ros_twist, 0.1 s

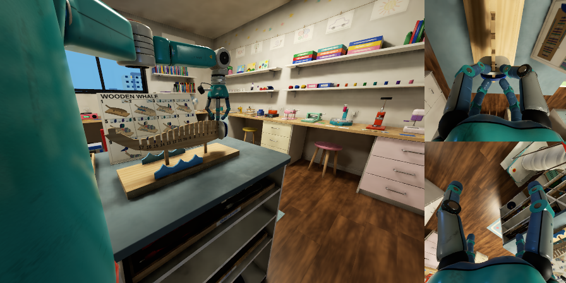R 372 -196 1179, 0 0 -100, 0 100 0, 126, tips 0 -73 123, 72 0 123, 0 72 123, -72 0 123. L 528 532 1008, 1 1 -100, -74 67 0, 25, tips 0 19 123, 19 0 123, 0 -19 123, -20 0 123. Base. Head 52 17. Camera 135 73 1088, 59 75 -30, 78 -62 0

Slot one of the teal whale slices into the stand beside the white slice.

right_twist: {linear: {x: 0.000, y: 0.000, z: 0.000}, angular: {x: 0.00, y: 0.00, z: 0.00}}
right_gripper: {position: 0.126}
right_thumb: {thumb_x: 0.000, thumb_y: 0.000, thumb_z: 0.000}
right_index: {index_x: 0.000, index_y: 0.000, index_z: 0.000}
right_middle: {middle_x: 0.000, middle_y: 0.000, middle_z: 0.000}
right_ring: {ring_x: 0.000, ring_y: 0.000, ring_z: 0.000}
left_twist: {linear: {x: -0.116, y: 0.062, z: 0.084}, angular: {x: 0.00, y: 0.00, z: -0.35}}
left_gripper: {position: 0.026}
left_thumb: {thumb_x: 0.000, thumb_y: 0.000, thumb_z: 0.000}
left_index: {index_x: 0.000, index_y: 0.000, index_z: 0.000}
left_middle: {middle_x: 0.000, middle_y: 0.000, middle_z: 0.000}
left_ring: {ring_x: 0.000, ring_y: 0.000, ring_z: 0.000}
cmd_vel: {linear: {x: 0.000, y: 0.000}, angular: {z: 0.00}}
head: {pan: 0.00, tilt: 0.00}
